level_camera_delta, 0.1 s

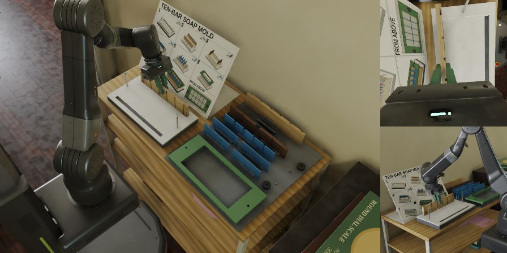R -108 1028 1011, 22 95 -23, -72 0 -69, 12. Base. Camera 1824, 0 78 63, 100 0 0

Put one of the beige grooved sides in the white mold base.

R500502500500500500515 B500500500
